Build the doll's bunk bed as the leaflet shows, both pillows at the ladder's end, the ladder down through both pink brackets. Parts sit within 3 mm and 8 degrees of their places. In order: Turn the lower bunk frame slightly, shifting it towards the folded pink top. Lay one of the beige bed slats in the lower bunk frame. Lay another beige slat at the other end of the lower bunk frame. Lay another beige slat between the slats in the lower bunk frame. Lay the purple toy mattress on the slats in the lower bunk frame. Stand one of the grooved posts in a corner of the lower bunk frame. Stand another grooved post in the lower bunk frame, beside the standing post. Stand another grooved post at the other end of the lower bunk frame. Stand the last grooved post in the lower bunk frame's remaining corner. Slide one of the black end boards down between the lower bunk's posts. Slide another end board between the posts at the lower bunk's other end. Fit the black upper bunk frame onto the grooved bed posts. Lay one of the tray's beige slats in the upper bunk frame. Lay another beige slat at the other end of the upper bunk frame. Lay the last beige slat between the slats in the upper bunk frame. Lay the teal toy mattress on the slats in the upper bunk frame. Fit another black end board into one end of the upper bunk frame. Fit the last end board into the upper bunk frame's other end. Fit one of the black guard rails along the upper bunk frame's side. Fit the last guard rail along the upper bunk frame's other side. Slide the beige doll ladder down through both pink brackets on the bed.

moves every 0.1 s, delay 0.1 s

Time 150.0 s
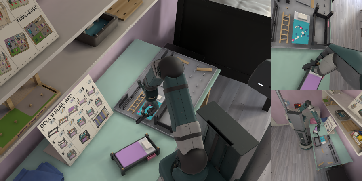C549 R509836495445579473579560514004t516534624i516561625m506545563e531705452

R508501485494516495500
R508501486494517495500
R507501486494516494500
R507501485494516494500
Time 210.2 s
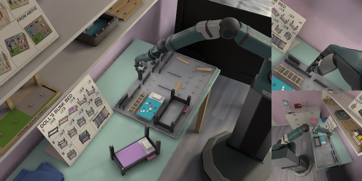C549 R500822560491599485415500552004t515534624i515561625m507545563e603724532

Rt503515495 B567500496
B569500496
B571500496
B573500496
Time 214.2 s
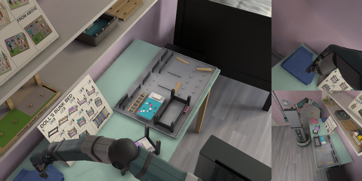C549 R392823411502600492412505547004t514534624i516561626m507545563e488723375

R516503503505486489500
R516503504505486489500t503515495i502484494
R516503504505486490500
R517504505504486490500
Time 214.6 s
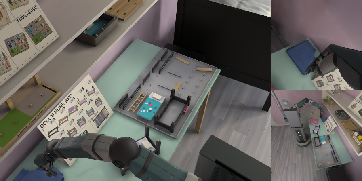C549 R400824412518598502406517529004t515534624i516561626m507545563e489723376

R517504505504485490500
R517503504503485490500
R517503503503485490500
R516503504502484490500
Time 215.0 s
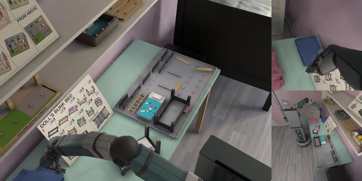C549 R408826415531594513405530508004t516534624i516561626m507545563e489723377

R516504504502484490500
R517504504501485491500
R518504504501485491500
R518503504501484491500
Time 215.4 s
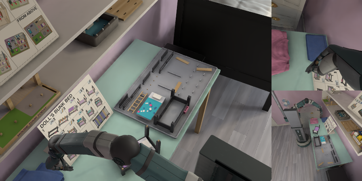C549 R416827417540589523411543487004t516534624i516561626m507545563e489724378

R518503504500484491500
R518504504499484491500
R518504504499484492500
R518504504499484492500
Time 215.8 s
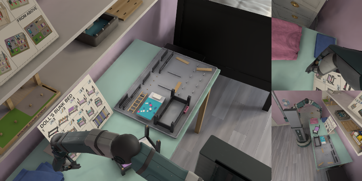C549 R424829419544584533423554466004t516534624i516561626m507545563e490724379

R518503504498483492500
R519504504497483492500
R519504504497484492500
R519504504496484493500
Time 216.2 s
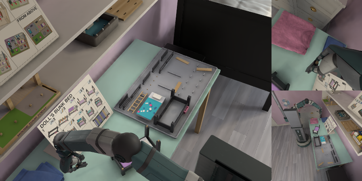C549 R432830421543580541440560446004t516534624i516561626m507545563e491725381

R519503505496484493500
R519503505495484493500
R519503504495484493500
R519504504494484494500
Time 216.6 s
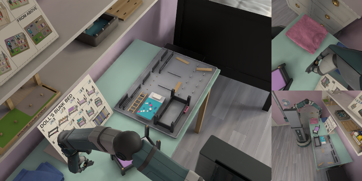C549 R440832423540579546462560430004t516534624i516561626m507545563e491725383

R519503505494484494500
R520503505493484494500
R520503505492484495500
R520503505492485495500
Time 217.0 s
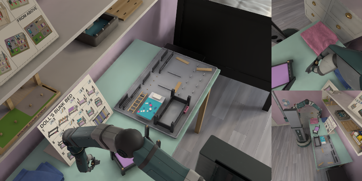C549 R449833425535581547486554417004t516534624i516561626m507545563e493726386

R519503505492485496500
R519503505491485496500
R520503505490485496500
R520503505490486496500
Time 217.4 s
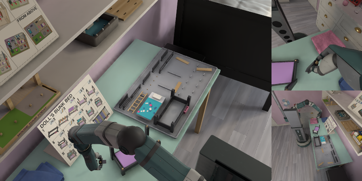C549 R457835427529585543508542410004t516534624i516561626m507545563e495727390

R521503505489486497500
R520503505488486498500
R520503506488487498500t503515495
R520503506488487499500
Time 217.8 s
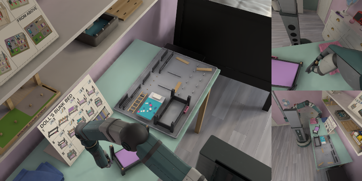C549 R466836430524591533529526408004t516534624i516561626m507545563e497728394

R520503506487488499500
R520503506486488500500
R521504507486488501500
R520507506486490501500
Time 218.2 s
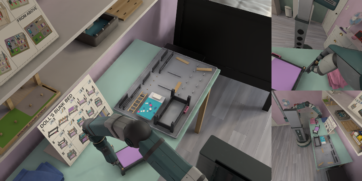C549 R475838432518597518546508411004t517534624i516560625m507545563e500731399

R515515505489492501500
R509522503493495501500
R503516500497498500500
hold
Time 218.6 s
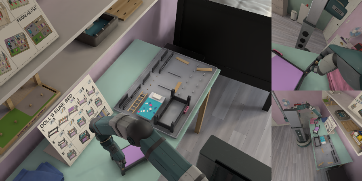C549 R480845433516598507553498415004t517534624i516560625m507545563e501738403

R500500499500500500500
hold
hold
R499501500499498501500
